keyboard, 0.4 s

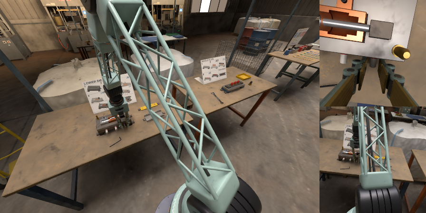R -279 716 579, 0 100 1, 90 -1 44, 28. Base. Camera 775, 0 67 75, 100 0 0

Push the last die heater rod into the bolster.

> d4 r52 s9 z40
